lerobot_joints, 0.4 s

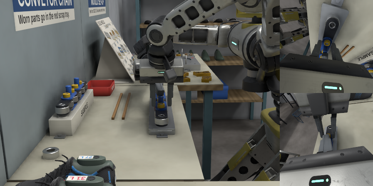R joints 93 11 -95 93 -48 33 -47, 353 200 89, -23 85 -48, 96 27 2, 0. L joints -16 133 10 122 -36 52 -66, 348 232 67, 1 -34 -94, 100 2 0, 32. Torso joints 291. Base. Camera 343 1154 326, 7 -97 -25, -100 -6 -3
{"right_j1.pos": 93.2, "right_j2.pos": 10.6, "right_j3.pos": -94.9, "right_j4.pos": 93.5, "right_j5.pos": -48.0, "right_j6.pos": 32.5, "right_j7.pos": -46.7, "right_grip.pos": 0, "left_j1.pos": -15.8, "left_j2.pos": 133.2, "left_j3.pos": 10.5, "left_j4.pos": 122.5, "left_j5.pos": -36.1, "left_j6.pos": 51.8, "left_j7.pos": -66.1, "left_grip.pos": 29, "t1.pos": 291.4, "forward.pos": 0.0, "left.pos": 0.0, "turn_left.pos": 0.0}

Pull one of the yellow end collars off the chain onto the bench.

{"right_j1.pos": 92.9, "right_j2.pos": 9.7, "right_j3.pos": -96.6, "right_j4.pos": 92.7, "right_j5.pos": -48.6, "right_j6.pos": 33.4, "right_j7.pos": -46.5, "right_grip.pos": 0, "left_j1.pos": -15.9, "left_j2.pos": 133.2, "left_j3.pos": 10.5, "left_j4.pos": 122.2, "left_j5.pos": -36.0, "left_j6.pos": 52.1, "left_j7.pos": -66.2, "left_grip.pos": 0, "t1.pos": 289.5, "forward.pos": 0.0, "left.pos": 0.0, "turn_left.pos": 0.0}
